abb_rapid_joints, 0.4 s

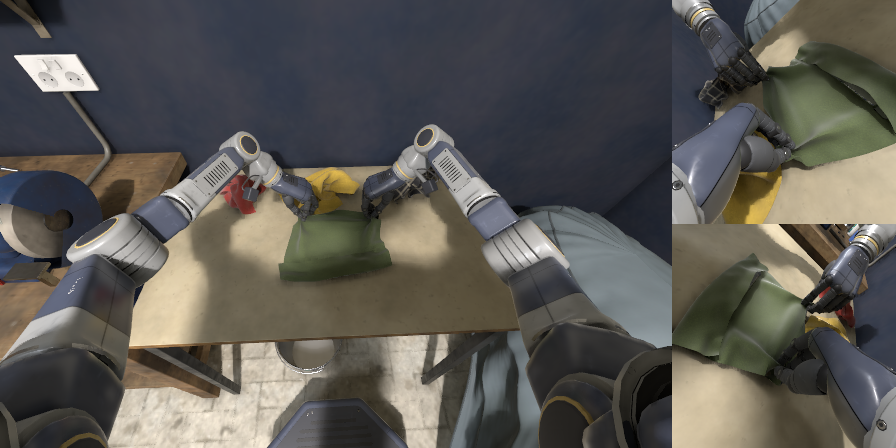R joints 20 67 -55 37 85 -85 -82, 611 -142 845, -1 0 -100, -1 100 0, 0, tips 20 52 122, 21 66 125, 5 47 125, -12 51 122, -28 53 109. L joints 15 72 -73 37 102 -74 -76, 614 67 843, 0 0 -100, -1 100 0, 0, tips 12 -47 123, 22 -54 127, 3 -63 125, -13 -51 121, -27 -53 109. Torso joints 545. Base. Head -3 50. Camera 113 -4 1402, 64 -3 -77, -5 -100 0
T_ROB_R: MoveAbsJ [19.8,67.3,-54.6,36.5,85.2,-85.2,-82.5], vmax, fine, tool0;
T_ROB_R: g_MoveTo 0.0;
T_ROB_R: Set_thumb [19.8,51.5,121.8];
T_ROB_R: Set_index [20.7,65.7,125.0];
T_ROB_R: Set_middle [4.7,47.1,125.3];
T_ROB_R: Set_ring [-12.5,50.9,122.1];
T_ROB_R: Set_little [-27.8,53.0,109.4];
T_ROB_L: MoveAbsJ [15.1,72.2,-73.5,37.2,102.2,-73.6,-76.1], vmax, fine, tool0;
T_ROB_L: g_MoveTo 0.0;
T_ROB_L: Set_thumb [11.9,-46.7,123.1];
T_ROB_L: Set_index [22.4,-53.5,126.5];
T_ROB_L: Set_middle [3.4,-62.6,124.6];
T_ROB_L: Set_ring [-12.8,-51.1,121.2];
T_ROB_L: Set_little [-27.3,-52.8,109.3];
Set_torso [545.4];
Set_base [0.0,0.0,0.0];
Set_head [-3.1,49.9];

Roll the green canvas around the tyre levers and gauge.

T_ROB_R: MoveAbsJ [24.2,67.0,-54.3,48.3,84.6,-88.9,-74.5], vmax, fine, tool0;
T_ROB_R: Set_thumb [17.4,64.5,115.2];
T_ROB_R: Set_index [20.4,55.0,121.8];
T_ROB_R: Set_middle [4.5,41.8,122.3];
T_ROB_R: Set_ring [-12.5,51.0,122.1];
T_ROB_R: Set_little [-27.7,53.1,109.4];
T_ROB_L: MoveAbsJ [21.8,74.2,-75.2,50.6,102.1,-74.7,-67.4], vmax, fine, tool0;
T_ROB_L: Set_thumb [17.2,-64.6,114.8];
T_ROB_L: Set_index [19.9,-38.0,120.0];
T_ROB_L: Set_middle [3.8,-58.0,122.8];
T_ROB_L: Set_ring [-12.8,-51.2,121.2];
T_ROB_L: Set_little [-27.1,-53.1,109.3];
Set_base [0.2,0.0,0.0];
